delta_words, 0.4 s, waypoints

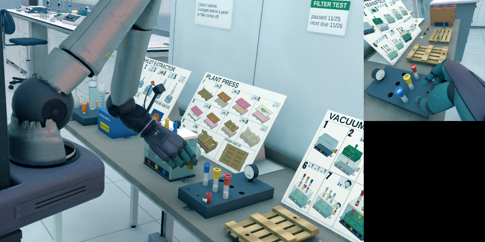R 48 432 1061, 54 73 42, 61 1 -79, 14, tips 15 27 124, 15 67 125, 6 44 74, -10 40 66, -21 39 59. Base. Camera 1340, 2 29 96, 100 -7 0

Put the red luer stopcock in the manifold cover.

R right 44 down 48 near 66 cw 2 open 1t500500500i499501500m500500499r500500500l500500499 B500500500
